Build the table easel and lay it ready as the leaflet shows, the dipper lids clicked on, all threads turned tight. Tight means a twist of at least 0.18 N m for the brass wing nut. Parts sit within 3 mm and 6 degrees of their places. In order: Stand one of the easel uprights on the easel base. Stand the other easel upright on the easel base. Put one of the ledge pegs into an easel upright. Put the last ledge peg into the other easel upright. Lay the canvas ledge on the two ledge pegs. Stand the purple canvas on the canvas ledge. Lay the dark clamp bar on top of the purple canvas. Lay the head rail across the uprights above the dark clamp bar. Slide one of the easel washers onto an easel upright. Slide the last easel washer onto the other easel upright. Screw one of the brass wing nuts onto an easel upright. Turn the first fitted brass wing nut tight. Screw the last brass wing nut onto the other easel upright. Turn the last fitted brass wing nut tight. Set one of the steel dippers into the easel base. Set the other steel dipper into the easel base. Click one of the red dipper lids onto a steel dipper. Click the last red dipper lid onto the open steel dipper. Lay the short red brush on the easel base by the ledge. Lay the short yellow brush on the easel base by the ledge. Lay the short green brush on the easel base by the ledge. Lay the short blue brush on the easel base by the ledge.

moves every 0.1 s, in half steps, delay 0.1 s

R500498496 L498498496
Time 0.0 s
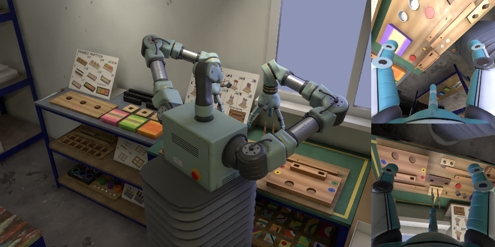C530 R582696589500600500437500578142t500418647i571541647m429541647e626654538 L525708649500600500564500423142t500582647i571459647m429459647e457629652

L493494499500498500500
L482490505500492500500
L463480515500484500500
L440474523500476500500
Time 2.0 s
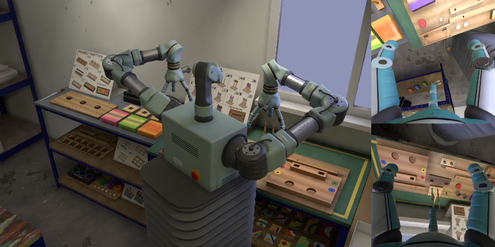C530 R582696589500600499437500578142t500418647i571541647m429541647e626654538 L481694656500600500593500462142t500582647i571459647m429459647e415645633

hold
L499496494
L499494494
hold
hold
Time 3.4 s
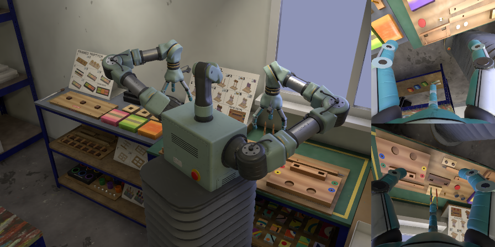C530 R586699590501600500428501569109t500435647i553531647m447531647e627655536 L481694656500600500593500462142t500582647i571459647m429459647e415644632

R548536518501456497500t500507500i490494500m510494500
R555542518501454497500t500508500i490494500m510494500
R559544521500452496500t500508500i490494500m510494500
R561548522500450496500t500508500i490494500m510494500
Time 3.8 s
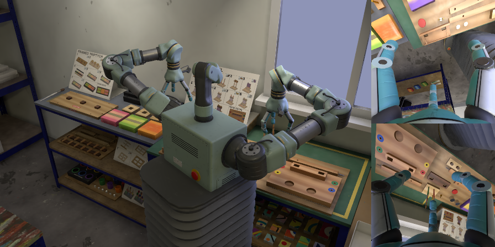C530 R594706594502600500413502549083t500445647i541523647m459523647e629657534 L481694656500600500593500462142t500582647i571459647m429459647e415644632

R562550524502450495500t500508500i490494500m510494500
R562554524503450496500t500509500i491495500m509495500
R564556523503450496500t500512500i495497500m505497500
R565560524501450497500t500512500i497498500m503498500
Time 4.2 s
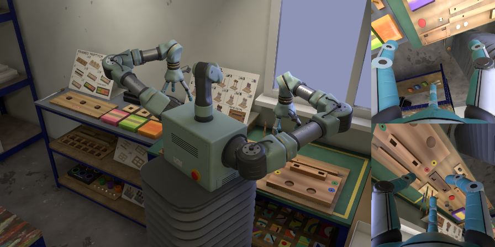C530 R605715598503600501402503522059t500457647i530517647m470517647e630660533 L481694656500600500593500462142t500582647i571459647m429459647e415644632

R565560524500450496500t500501499i498499499m502499499
R565562524500448496500t500507498i488493496m512493496
R565564524502448495500t500504500i499500500m501500500
R565566524503450496500
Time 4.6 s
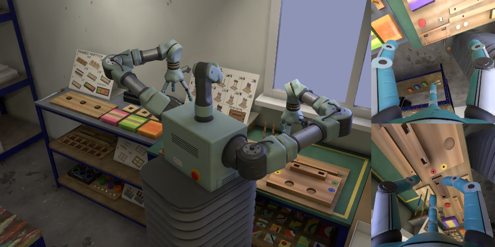C530 R616725603505600502400505493043t500465646i523513645m477513645e631665533 L481694656500600500593500462142t500582647i571459647m429459647e415644632

R565568524503450496500t500501500i501500500m499500500
R564568523503450496500t500501500i503501500m497501500
R564568523502450495500
R564570523502450495500i502502501m498502501
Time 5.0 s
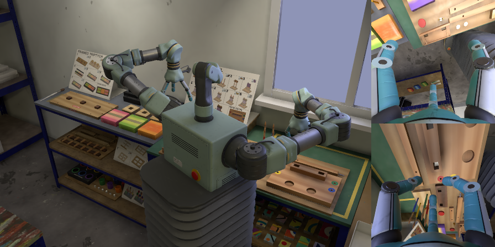C530 R626737607505600504406507465048t500467646i528516646m472516646e631671534 L481694656500600500593500462142t500582647i571459647m429459647e415644632

R562570524502450495500
R560572523500448496500
R557572522500448496500
R556572520503450496500
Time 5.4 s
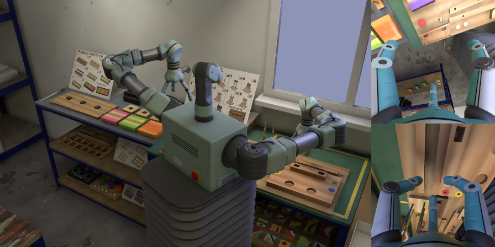C530 R636749611506600506420508440050t500467646i528517647m472517647e629678538 L481694656500600500593500462142t500582647i571459647m429459647e415644632

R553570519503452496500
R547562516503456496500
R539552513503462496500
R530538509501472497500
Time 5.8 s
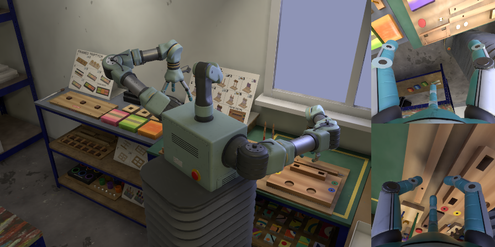C530 R645760615505600508439510422050t500467646i528517647m472517647e626686542 L481694656500600500593500462142t500582647i571459647m429459647e415644632

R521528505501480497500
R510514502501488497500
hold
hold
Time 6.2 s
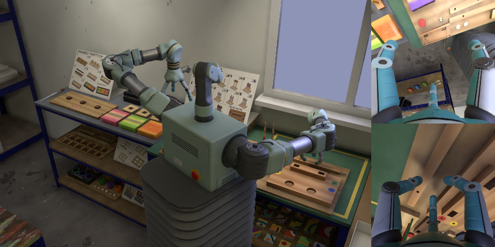C530 R647764616506599509446510416050t500467646i528517647m472517647e624688544 L481694656500600500593500462142t500582647i571459647m429459647e415644632

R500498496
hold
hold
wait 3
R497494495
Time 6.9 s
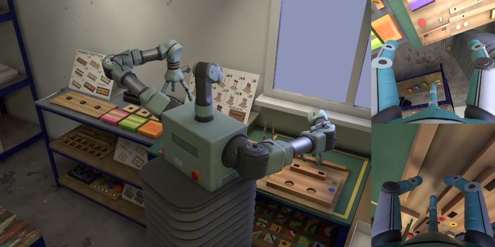C530 R647764616506599509446511416050t500467646i528517647m472517647e624688544 L481694656500600500593500462142t500582647i571459647m429459647e415644632

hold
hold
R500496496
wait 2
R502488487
